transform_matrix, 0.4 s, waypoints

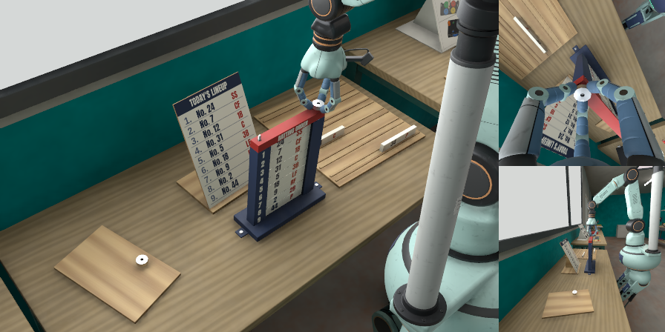R 353 42 289, -1 0 -100, -42 91 1, 19, tips 0 -17 146, 17 7 145, -15 10 146. Base. Camera -317 796 1036, 55 -47 -69, -62 -78 3
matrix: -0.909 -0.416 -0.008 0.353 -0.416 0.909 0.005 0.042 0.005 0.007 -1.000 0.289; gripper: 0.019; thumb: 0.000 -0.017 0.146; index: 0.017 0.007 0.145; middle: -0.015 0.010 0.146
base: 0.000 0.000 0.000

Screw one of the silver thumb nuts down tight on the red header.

matrix: -0.933 0.359 -0.007 0.352 0.359 0.933 0.004 0.042 0.008 0.001 -1.000 0.290; gripper: 0.005; thumb: 0.000 0.004 0.134; index: -0.010 -0.004 0.128; middle: 0.011 -0.008 0.127
base: -0.001 0.000 0.000
